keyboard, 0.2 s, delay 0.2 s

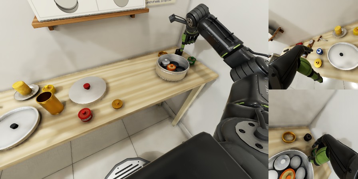R 294 328 622, 1 100 4, 46 -4 89, 20, tips 15 22 124, 15 70 126, 6 43 74, -10 40 66, -22 39 59. L -541 254 63, -2 100 2, 80 3 -60, 96, tips 15 12 123, 21 -106 124, 4 -106 125, -13 -107 122, -28 -104 102. Base. Camera 450, 0 75 66, 100 0 0

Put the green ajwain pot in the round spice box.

R> d31 f15 w5 index 0 1 -1
